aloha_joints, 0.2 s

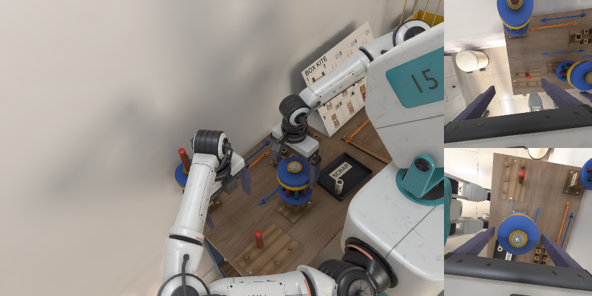R joints 130 2 -116 93 -48 69 -21, 390 35 961, 0 0 -100, 100 8 0, 128. L joints 129 59 -104 110 -65 102 57, 388 281 1037, 0 0 -100, 11 -99 0, 128. Torso joints 296. Base. Camera -44 459 1806, 60 -28 -75, -59 -79 -17
[2.252, 1.029, -1.819, 1.923, -1.133, 1.773, 1.002, 1.00, 2.264, 0.039, -2.028, 1.623, -0.842, 1.210, -0.374, 1.00, 0.296, 0.000, 0.000, 0.000]

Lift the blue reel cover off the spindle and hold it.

[2.250, 1.024, -1.819, 1.923, -1.133, 1.770, 1.006, 1.00, 2.319, 0.056, -1.992, 1.579, -0.787, 1.292, -0.410, 1.00, 0.297, 0.000, 0.000, 0.000]
